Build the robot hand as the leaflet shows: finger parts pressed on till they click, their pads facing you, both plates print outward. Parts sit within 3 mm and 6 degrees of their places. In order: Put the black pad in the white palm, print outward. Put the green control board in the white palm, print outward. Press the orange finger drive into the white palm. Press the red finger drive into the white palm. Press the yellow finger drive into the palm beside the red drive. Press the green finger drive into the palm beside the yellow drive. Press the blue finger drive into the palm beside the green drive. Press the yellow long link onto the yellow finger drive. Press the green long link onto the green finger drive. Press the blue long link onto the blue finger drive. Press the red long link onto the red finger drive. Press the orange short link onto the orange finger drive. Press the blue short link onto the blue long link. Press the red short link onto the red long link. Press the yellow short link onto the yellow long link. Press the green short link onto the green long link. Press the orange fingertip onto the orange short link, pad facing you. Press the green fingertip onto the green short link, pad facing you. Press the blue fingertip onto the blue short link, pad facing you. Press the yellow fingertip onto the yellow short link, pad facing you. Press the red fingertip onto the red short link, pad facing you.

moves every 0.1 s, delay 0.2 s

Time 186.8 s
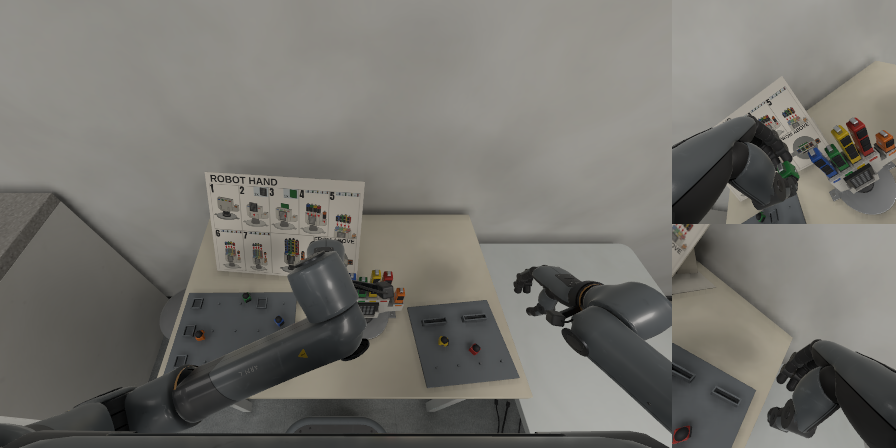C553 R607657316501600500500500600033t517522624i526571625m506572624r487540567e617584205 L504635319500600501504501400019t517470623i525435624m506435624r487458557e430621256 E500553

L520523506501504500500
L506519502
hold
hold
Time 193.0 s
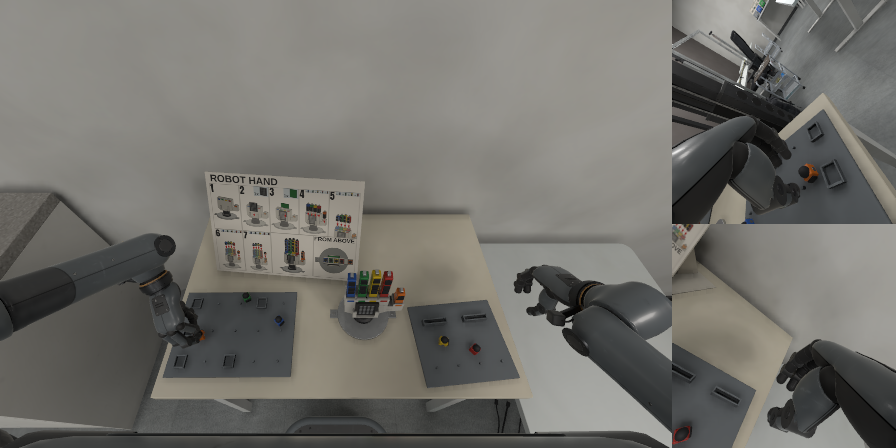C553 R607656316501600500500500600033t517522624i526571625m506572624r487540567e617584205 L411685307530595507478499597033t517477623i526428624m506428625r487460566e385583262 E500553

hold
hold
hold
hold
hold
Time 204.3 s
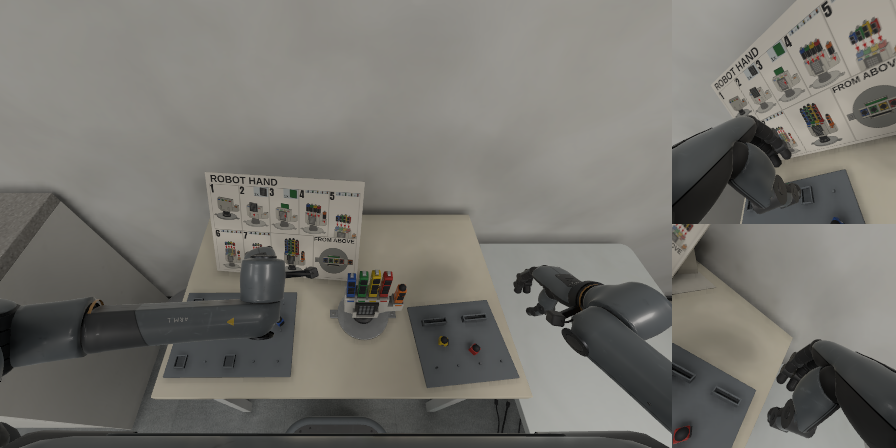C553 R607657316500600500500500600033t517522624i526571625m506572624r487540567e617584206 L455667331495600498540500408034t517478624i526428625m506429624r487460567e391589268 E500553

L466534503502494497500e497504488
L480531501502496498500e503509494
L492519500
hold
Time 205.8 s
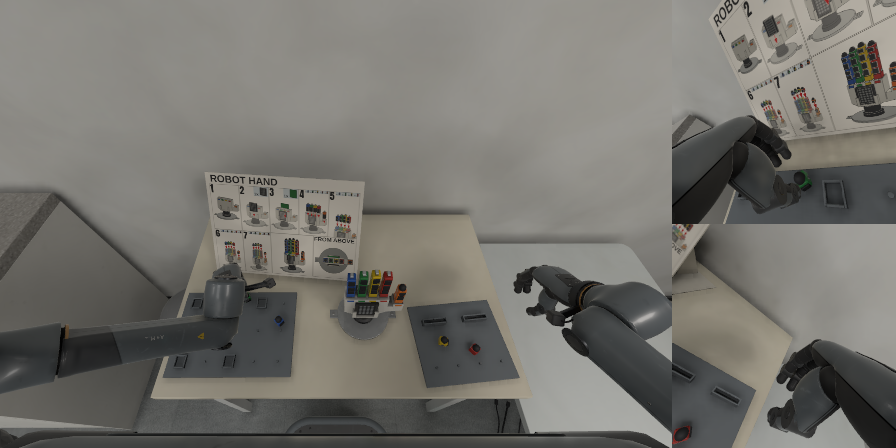C553 R607657316501600500500500600033t517522624i526571625m506572624r487540567e617584206 L437688333500600501550501413034t517478624i526428625m506429624r487460567e391592263 E500553

L501513500
L500512500t500497500i500503500m500502500
L500507500t500491500i499509500m500508500
Lt500493500i499507500m500506500
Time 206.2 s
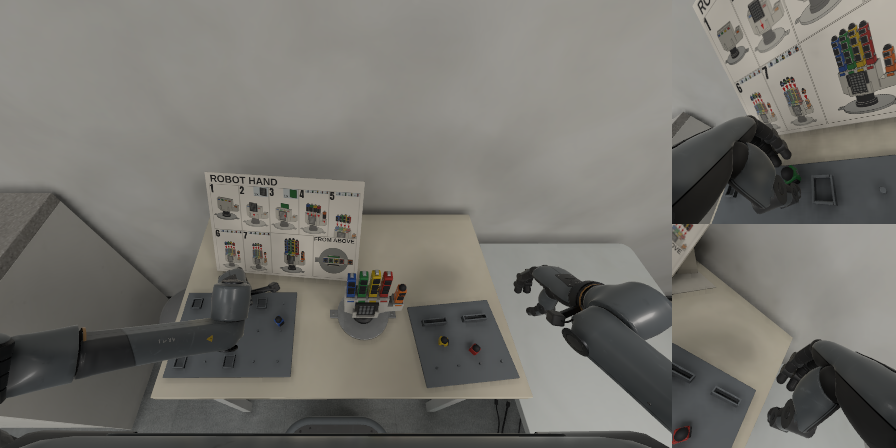C553 R607657316501600500500500600033t517522624i526571625m506572624r487540567e617584205 L438694333500600500550500413034t517478624i526428625m506429624r487460567e393596263 E500553

L499500500t500495499i500503499m500502499r500500499
Lt501491498i500504499m500503499r500500497
Lt501487496i500506498m500505498
L501497500r500500497
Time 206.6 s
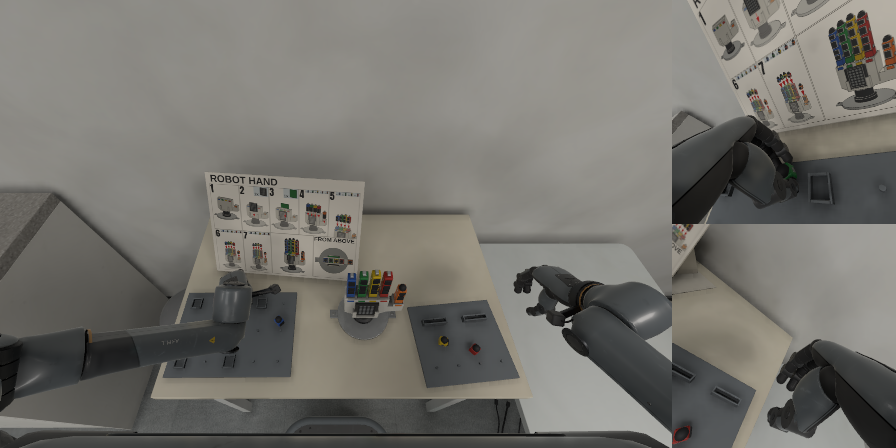C553 R607657316501600500500500600033t517522624i526571625m506572624r487540567e617584205 L438695333500600500550500413021t517472624i525434625m506434624r487460566e394596263 E500553

L505485500500501500500i499507498m500506498r500500497
L511472499500503500500r500500497e492487504
L524465497500506500500r500500497e493486507
L537462495500508500500r500500497
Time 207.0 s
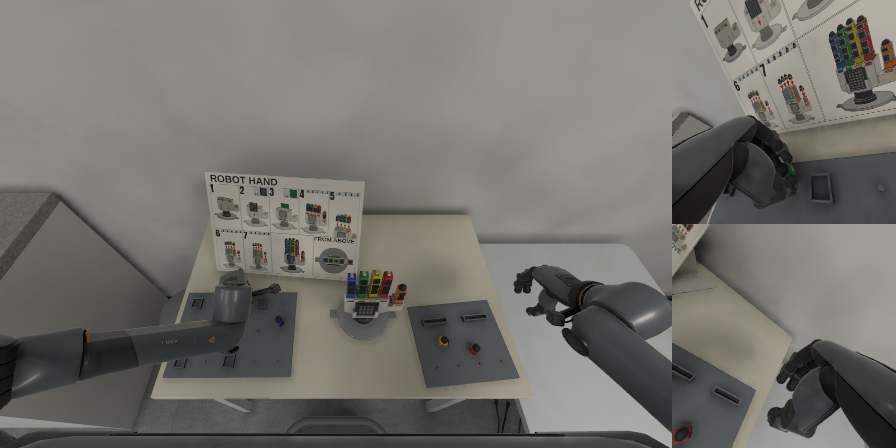C553 R607657316501600500500500600033t517522624i526571625m506572624r487540567e617584205 L439691333500600500549500413019t517470623i525435624m506435624r487460562e392593264 E500553

L543460494500509500500
L544460494500509500500r500499497
L545460494500509500500e508498516
L545461494500509500500e511498519
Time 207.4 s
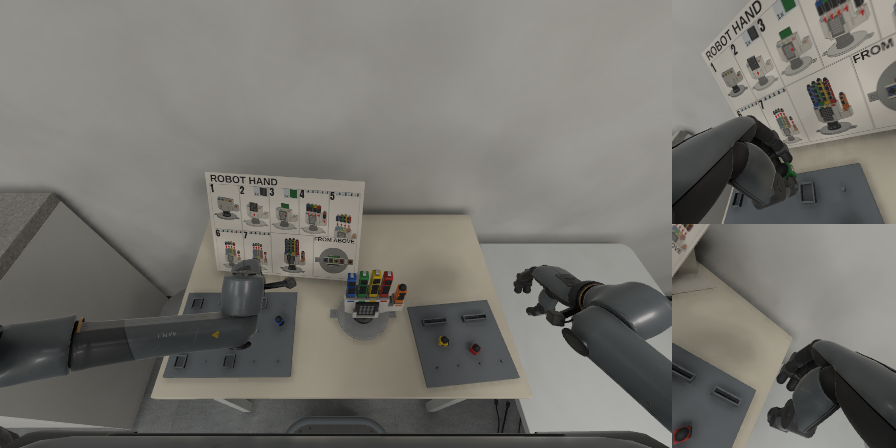C553 R607657316501600500500500600033t517522624i526571625m506572624r487540567e617584206 L457671331500600501537501407019t517470623i525435624m506435624r487459558e392591267 E500553

L544461494500509500500r500499499e514500519
L544460494500509500500e516501520
L544459494500510500500e520502522
L545460494500510501500e523502524
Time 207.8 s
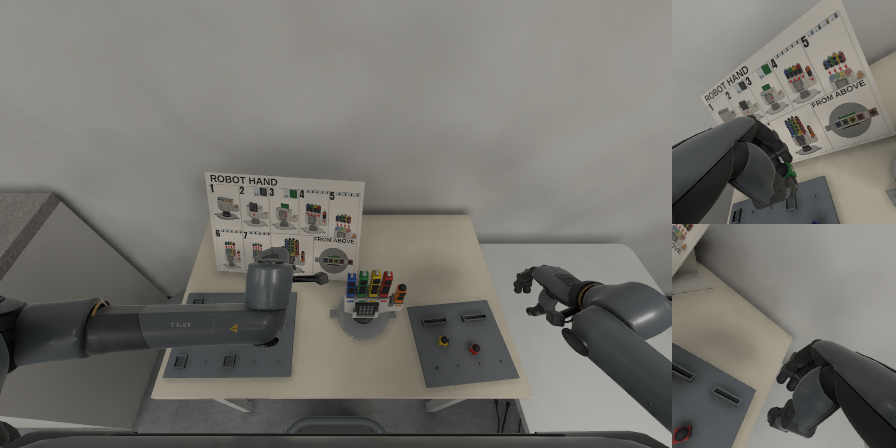C553 R607657316501600500500500600033t517522624i526571625m506572624r487540567e617584205 L477654328500600501524501403019t517470623i525435624m506435624r487458557e398591276 E500553

L545461494500509500500e528501525
L546464493500509500500e532500525
L549472493500509500500e538502525
L550483493500508500500e541504522
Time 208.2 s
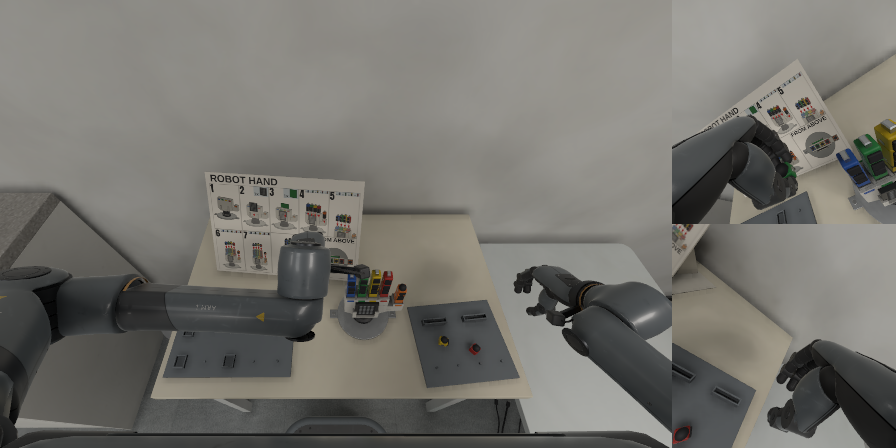C553 R607657316501600500500500600033t517522624i526571625m506572624r487540567e617584206 L494639326500600501511501401019t517470623i525435624m506435624r486458557e409591287 E500553

L541497494500507500500e534505514
L529507496500505500500e523504507
L514508497500503499500
L503503499
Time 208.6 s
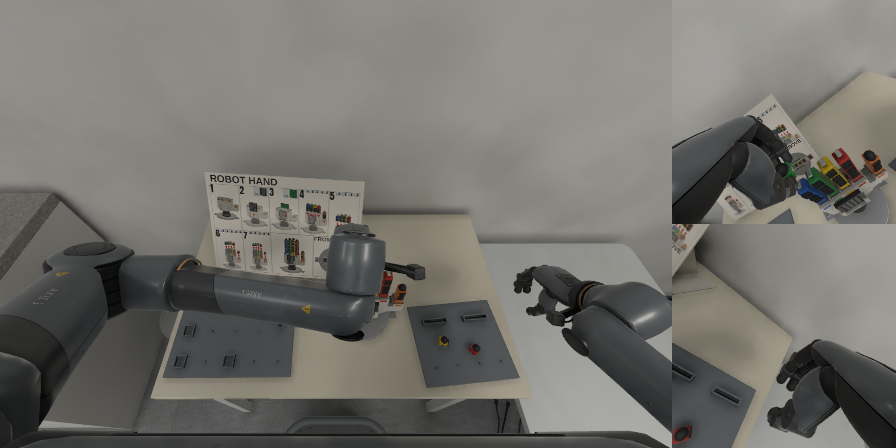C553 R606657316500600500500500600033t517522624i526571625m506572624r487540567e616584205 L514635323499600501499501400019t517470623i525435624m506435624r486458556e424593293 E500553

L499500500
hold
hold
L500502499500499500500
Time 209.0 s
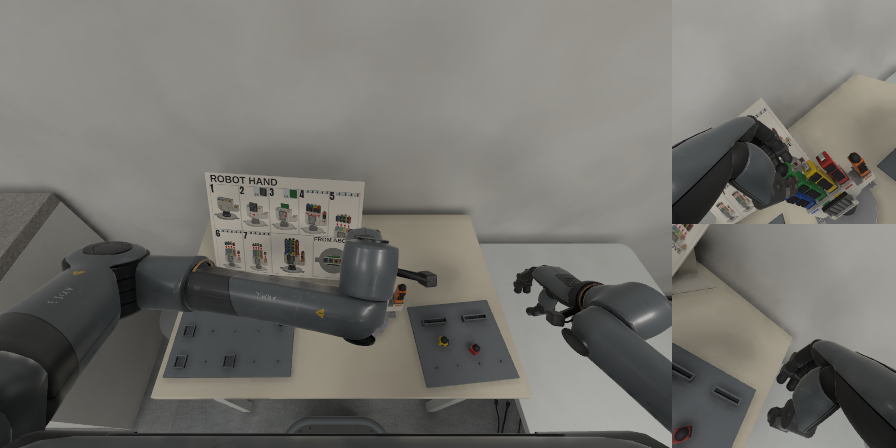C553 R607657316501600500500500600033t517522624i526571625m506572624r487540567e617584206 L516635323500600501498501400019t517470623i525435624m506435624r486458556e425593294 E500553

L500504498500499501500
L499505499
L499505500
L499506500
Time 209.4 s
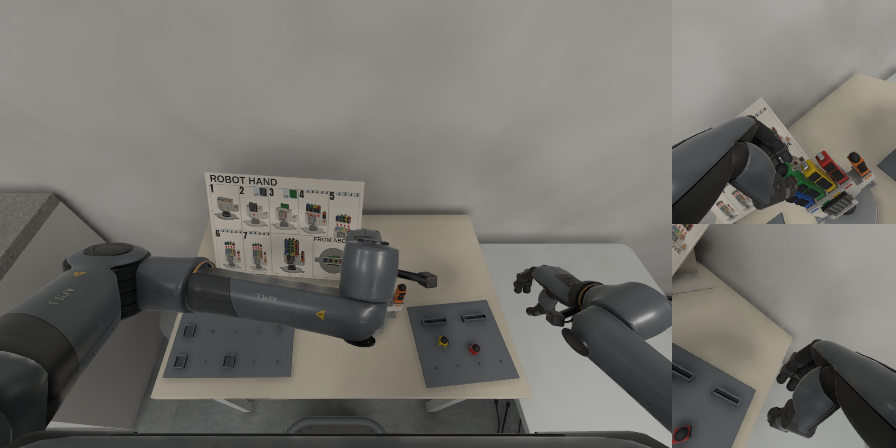C553 R607657316500600500500500600033t517522624i526571625m506572624r487540567e616584206 L516636323499600501499501400019t517470623i525435624m506435624r486458556e425594293 E500553

L500505499
L500504500
hold
hold
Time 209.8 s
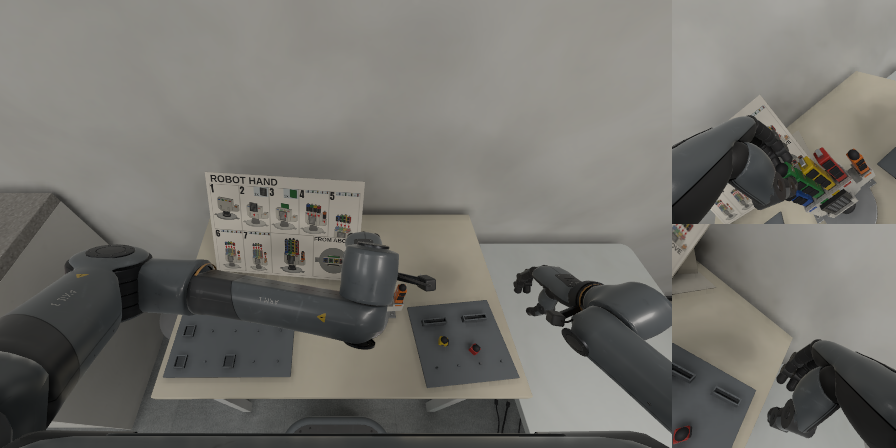C553 R607657316501600500500500600033t517522624i526571625m506572624r487540567e617584206 L516638323499600502499502400018t517470623i525435624m506435624r486458556e425595293 E500553

Lt501486496i499508498m500507497
Lt503478492i499512496m500511495
Lt503475491i499513496m500512495
Li499513496
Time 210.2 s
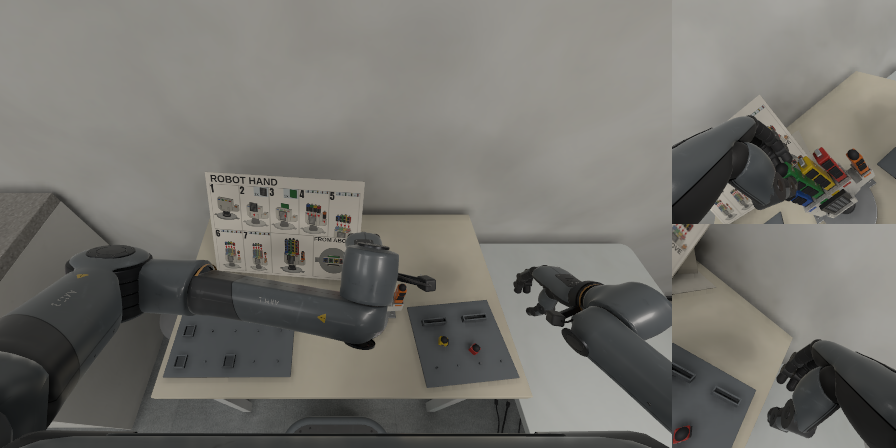C553 R607657316501600500500500600033t517522624i526571625m506572624r487540567e617584206 L516638323499600502499502400017t517469623i525436624m506436623r486458556e425595293 E500553

L499503500t503475491
L499505500r500499500
L499506500
L499507500
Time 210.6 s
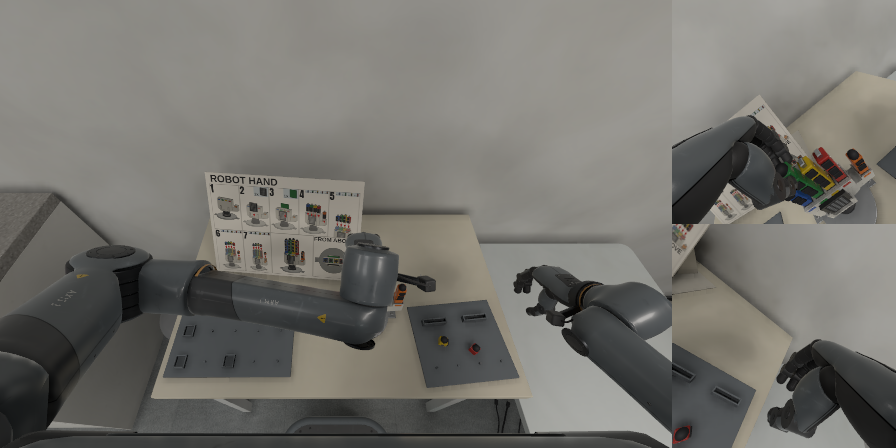C553 R607657316501600500500500600033t517522624i526571625m506572624r487540567e617584206 L516639323500600502499502400017t517469623i525436624m506436623r486458556e425595293 E500553

L499507501
L499508501
L499508500
L499509500
